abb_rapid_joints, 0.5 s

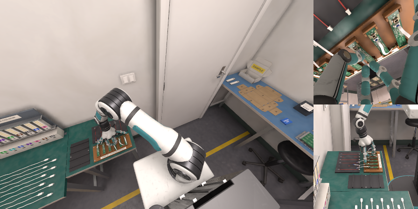R joints -36 60 86 15 51 -155, 449 346 852, -34 0 -94, -94 0 34, 17, tips 0 -17 147, 112 -36 130, 9 13 146, -10 13 146, -113 -37 129. Torso joints 790. Base. Camera 13 159 1731, 58 -26 -77, -40 -92 0
MoveAbsJ [-36.0,59.6,86.2,15.0,51.2,-155.2], vmax, fine, tool0;
g_MoveTo 16.6;
Set_thumb [0.0,-16.9,146.6];
Set_index [112.0,-36.2,129.7];
Set_middle [9.2,12.9,146.2];
Set_ring [-9.7,12.9,146.2];
Set_little [-112.9,-36.5,129.2];
Set_torso [790.0];
Set_base [0.0,0.0,0.0];

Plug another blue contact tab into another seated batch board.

MoveAbsJ [-36.5,58.6,87.5,14.2,49.5,-154.2], vmax, fine, tool0;
g_MoveTo 32.7;
Set_thumb [0.0,-25.3,147.0];
Set_index [112.4,-36.3,129.3];
Set_middle [13.9,19.4,146.2];
Set_ring [-14.5,19.5,147.0];
Set_little [-112.9,-37.1,129.1];
